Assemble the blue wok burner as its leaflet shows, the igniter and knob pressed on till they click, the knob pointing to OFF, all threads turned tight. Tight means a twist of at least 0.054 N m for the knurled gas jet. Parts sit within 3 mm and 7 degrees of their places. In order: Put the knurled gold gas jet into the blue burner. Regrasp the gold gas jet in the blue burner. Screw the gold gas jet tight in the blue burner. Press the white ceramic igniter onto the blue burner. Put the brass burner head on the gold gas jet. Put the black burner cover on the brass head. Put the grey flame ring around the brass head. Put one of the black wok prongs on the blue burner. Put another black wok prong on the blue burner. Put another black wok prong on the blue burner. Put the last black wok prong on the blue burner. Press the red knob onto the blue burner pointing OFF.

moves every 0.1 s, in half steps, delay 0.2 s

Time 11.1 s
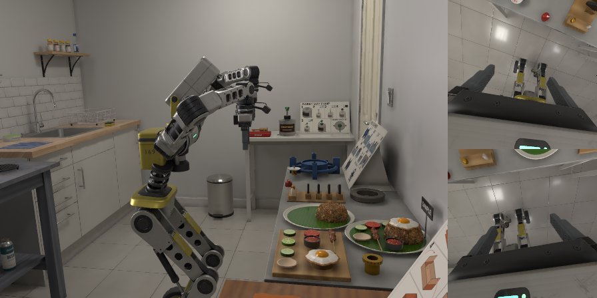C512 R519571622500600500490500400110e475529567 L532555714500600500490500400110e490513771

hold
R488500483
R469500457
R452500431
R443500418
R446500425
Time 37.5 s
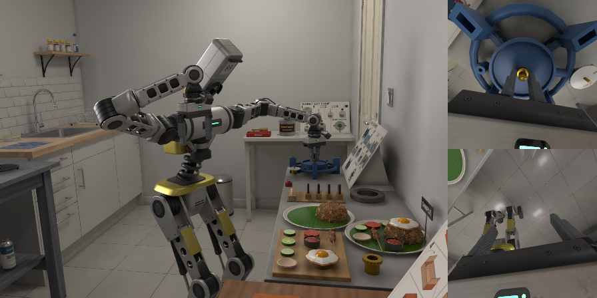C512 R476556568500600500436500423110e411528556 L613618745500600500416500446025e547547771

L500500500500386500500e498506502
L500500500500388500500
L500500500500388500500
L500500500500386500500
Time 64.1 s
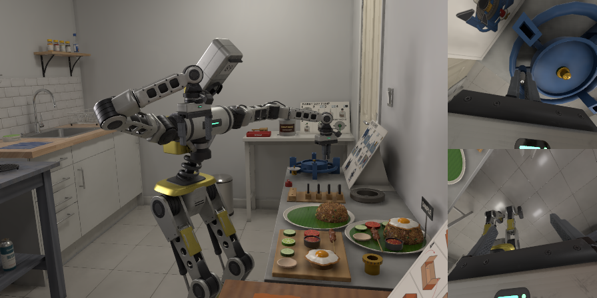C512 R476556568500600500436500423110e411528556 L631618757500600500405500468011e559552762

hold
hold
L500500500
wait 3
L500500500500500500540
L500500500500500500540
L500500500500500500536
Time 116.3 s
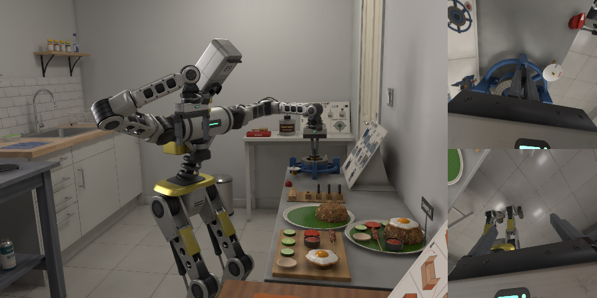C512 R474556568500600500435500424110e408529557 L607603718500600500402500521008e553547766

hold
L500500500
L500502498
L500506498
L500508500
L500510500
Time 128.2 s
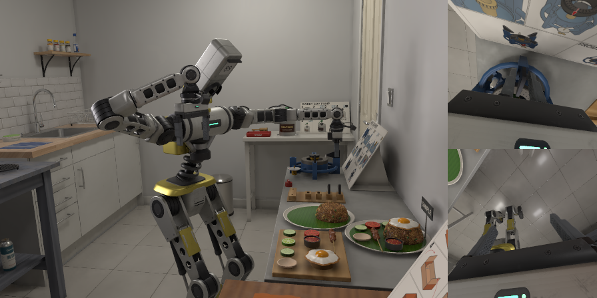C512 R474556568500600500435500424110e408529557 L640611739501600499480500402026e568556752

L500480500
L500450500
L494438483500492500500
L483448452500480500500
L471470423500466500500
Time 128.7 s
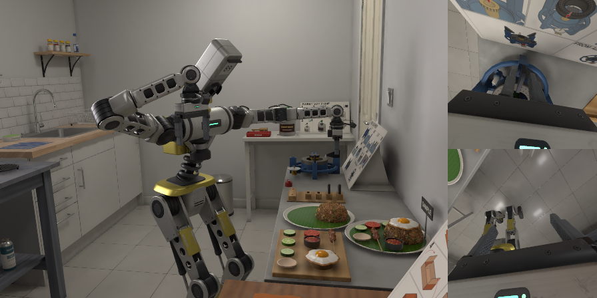C512 R474556568500600500435500424110e408529557 L640606739501600499480499402026e568556752

L465492399500454500500
L459508386500448500500
L457514382498446502500
L457514384498446502500
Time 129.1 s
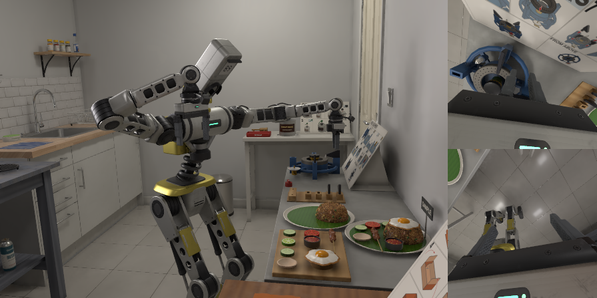C512 R474556568500600500435500424110e408529557 L634598724501600500504500400026e568555752

L459514382498448500500
L459516382498448500500
L459516384498446502500e528518447
L459514384498446502500
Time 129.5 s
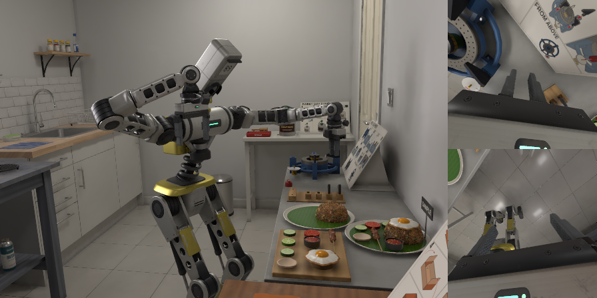C512 R474556568500600500435500424110e408529557 L625601698501600500543500410026e572559746

L459512384498446500500
L457514384500446500500
L457514384500448500500
L460514388498448500500
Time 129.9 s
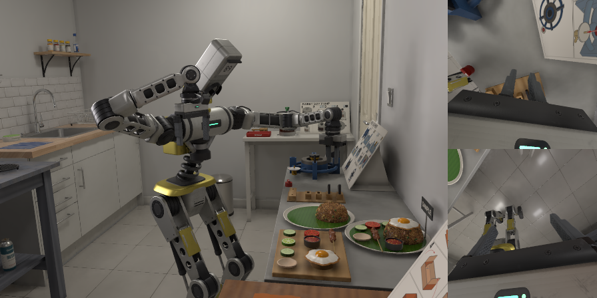C512 R474556568500600500435500424110e408529557 L616604672501600500575500434026e579564732

L462516393498450500500
L468526413498460500500
L479542440500474500500
L491556469500486500500
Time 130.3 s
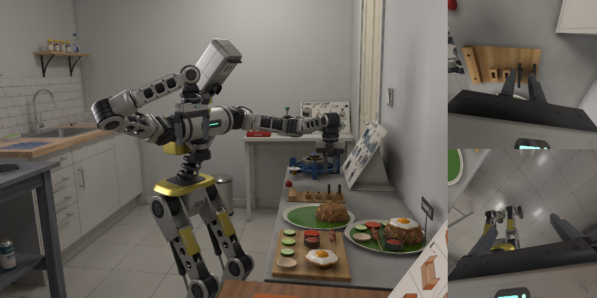C512 R474556568500600500435500424110e408529557 L607607647500600500595500467026e582569713

L497560488498494500500e494518499
L500552500
L500536502
L500522502
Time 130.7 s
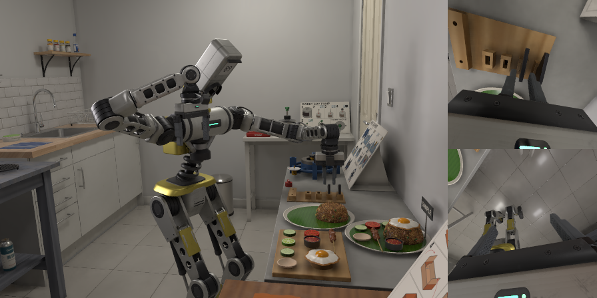C512 R474556568500600500435500424110e408529557 L604617639500600500598500480026e581574706

L500510500
L500506500
hold
hold
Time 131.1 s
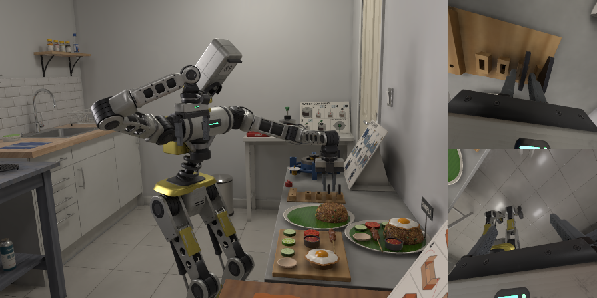C512 R474556568500600500435500424110e408528557 L604624639500600500598500480026e581576707

L500500500500500500475
hold
hold
hold
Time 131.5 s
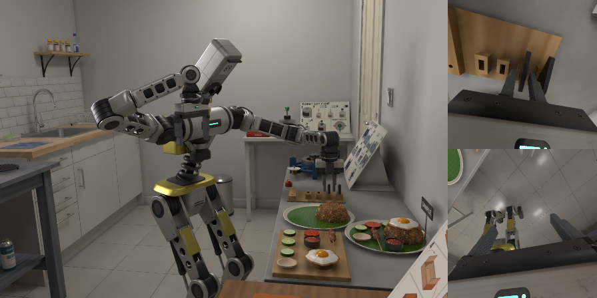C512 R474556568500600500435500424110e408528557 L604624639500600500598500480020e581576707

hold
L500480500
L500450502
L494438521500508500500
L482448552500522500500
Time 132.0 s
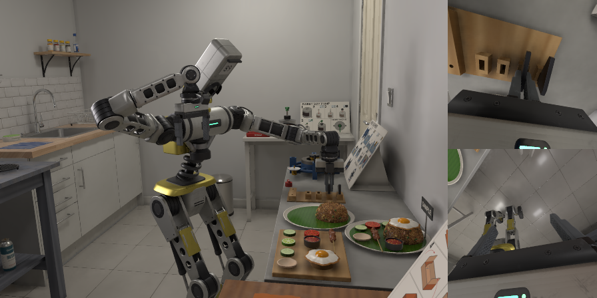C512 R474556568500600500435500424110e408528557 L604623639500600500598500480008e581575707

L473464583500534500500
L465474604500542500500
L462480615502548500500
L463482621502550502500
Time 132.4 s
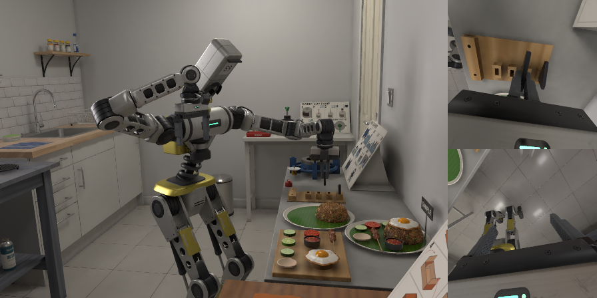C512 R474556568500600500435500424110e408528557 L601612649501600499594499466008e581571718

L467484622500550502500
L471486622500550500500
L475486621502550500500
L477484623502550502500
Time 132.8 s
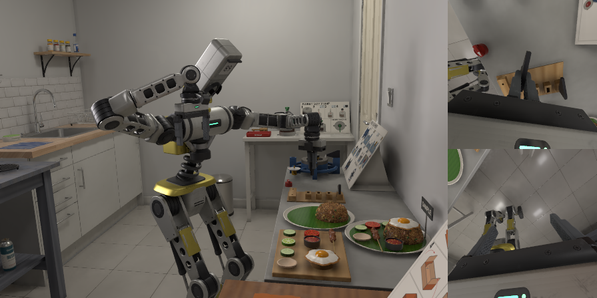C512 R474556568500600500435500424110e408528557 L593608675501600499575499434008e573563744

L481484623500550502500e400412581
L485484622500550500500e394426566
L487484624502550500500
L490486626502550500500
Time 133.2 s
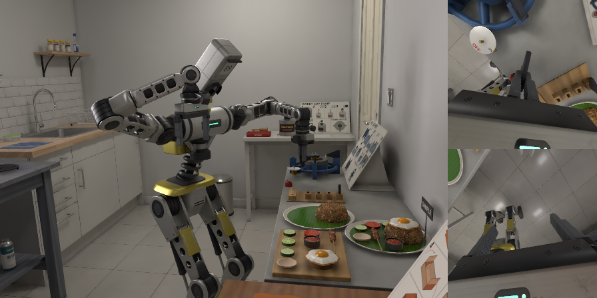C512 R474556568500600500435500424110e408529557 L588605702500600499545499411008e553544766

L495486623502550500500
L499488623502548500500
L500494611502544500500
L500500593502538500500
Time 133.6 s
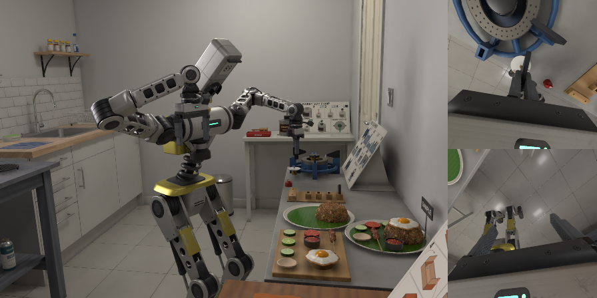C512 R474556568500600500435500424110e408528557 L586602729501600499510499400008e531532774

L501506562502526500500e473508507
L499512532502514500500e490510503
L501512512
L500508504500502500500
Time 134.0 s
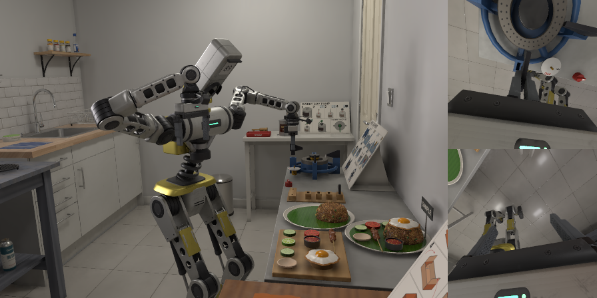C512 R474556568500600500435500424110e408529557 L586602749501600499483499402008e520531776

L500504500
L500502500
hold
hold
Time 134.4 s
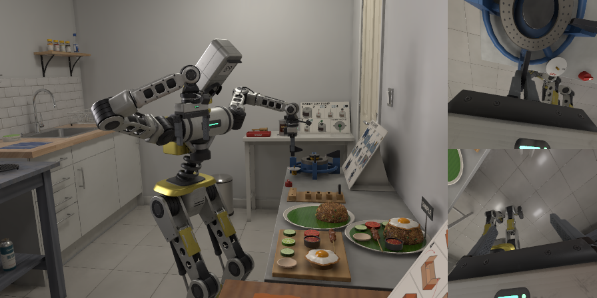C512 R474556568500600500435500424110e408529557 L586604751500600499480499402008e520531776

hold
L500500498
L502502498502500502500
L502506498
L500508500
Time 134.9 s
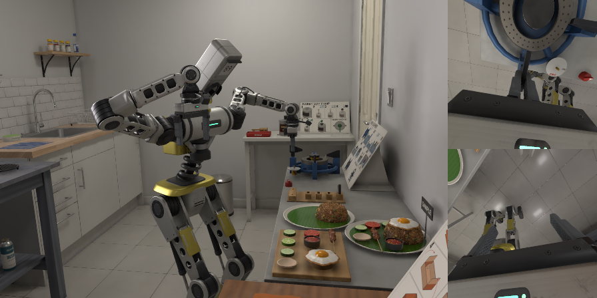C512 R474556568500600500435500424110e408529557 L586604751500600499480499402008e520531776

L498508500
L500508500
L500508500
L500510500
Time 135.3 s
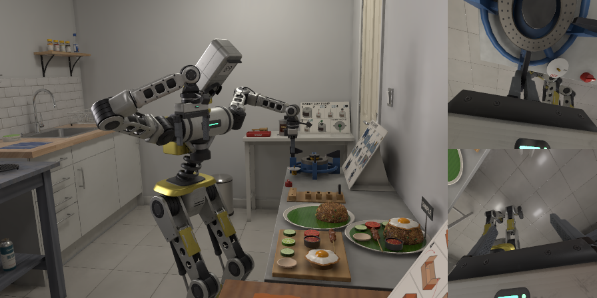C512 R474556568500600500435500424110e408529557 L586606750500600500480500402008e521531776

L500510500
L500508500
L500508500
L500510500
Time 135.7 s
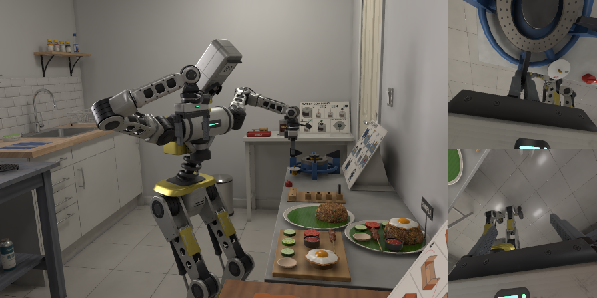C512 R474556568500600500435500424110e408529557 L586608751500600500480500402008e522532776

L500510500
L500508500
L500506500
hold
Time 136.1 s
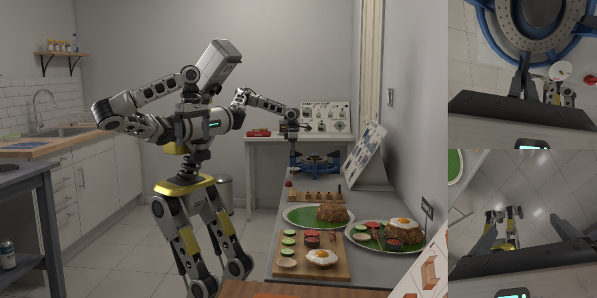C512 R474556568500600500435500424110e408529557 L586610751500600500480500402008e523532776

hold
L500500500
hold
hold
hold
L500500500500500500518
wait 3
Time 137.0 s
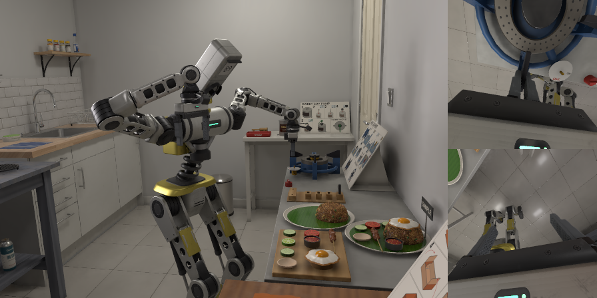C512 R474556568500600500435500424110e408529557 L586611751500600500480500402013e523532776

L500496500
L500470500
L502442496
L505440471500490500500
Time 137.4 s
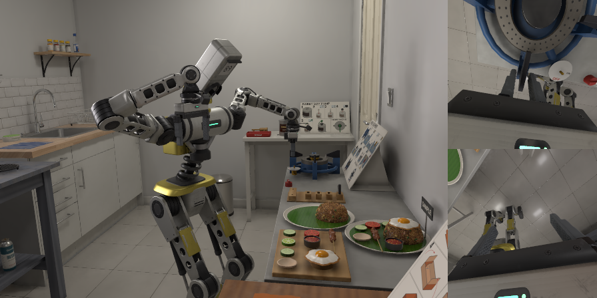C512 R474556568500600500435500424110e408529557 L586610751500600500480500402026e522532776

L514456440500476500500
L523482411500464500500
L529502392500458500500
L529510382500454500500
